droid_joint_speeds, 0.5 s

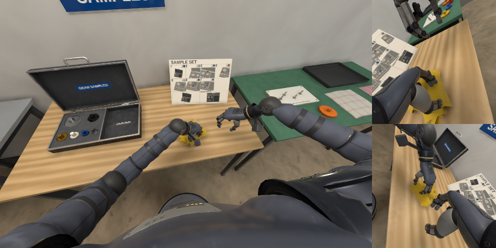R joints 4 72 -19 117 83 -49 -25, 428 -294 153, 2 3 -100, 63 77 4, 45, tips 15 17 125, 24 76 125, 6 76 125, -10 40 66, -21 39 60. L joints 32 2 -59 86 27 -65 1, 455 -141 56, 0 0 -100, -51 86 0, 40, tips 15 -19 124, 23 -74 126, 6 -75 125, -10 -40 66, -21 -39 60. Torso joints 801. Base. Head -13 54. Camera 121 -16 682, 57 -13 -81, -22 -98 0

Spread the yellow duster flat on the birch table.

[0.00, 0.00, 0.00, 0.00, 0.00, 0.00, 0.00, 0.53, 0.000, 0.000, 0.000, 0.000, 0.000, 0.000, 0.000, 0.000, 0.000, 0.000, 0.000, 0.000, 0.000, 0.000, 0.000, -0.04, -0.01, -0.03, -0.14, -0.01, 0.15, -0.06, 0.58, 0.000, 0.000, 0.000, 0.000, 0.000, 0.000, 0.000, 0.000, 0.000, 0.000, 0.000, 0.000, 0.000, 0.000, 0.000, 0.000, 0.000, 0.000, 0.000, 0.00, 0.00]
